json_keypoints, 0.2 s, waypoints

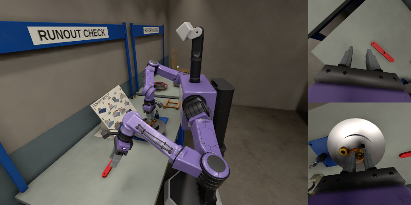R 331 18 995, 0 -1 -100, 29 96 -1, 26. L 448 424 1036, 46 19 -87, 38 -93 0, 40. Base. Camera 199 893 1551, 10 -89 -43, -99 -9 -4
{"right": {"points": [331.8, 19.5, 1115.1, 324.7, -3.6, 995.3, 338.3, 40.5, 994.9]}, "left": {"points": [392.8, 401.5, 1140.2, 459.3, 396.1, 1036.0, 436.7, 451.9, 1036.1]}, "base": [0.0, 0.0, 0.000]}

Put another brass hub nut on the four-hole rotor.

{"right": {"points": [326.6, 34.4, 1110.0, 323.1, 16.2, 990.0, 329.4, 53.2, 990.0]}, "left": {"points": [392.6, 401.1, 1140.4, 459.1, 395.6, 1036.2, 436.5, 451.5, 1036.3]}}
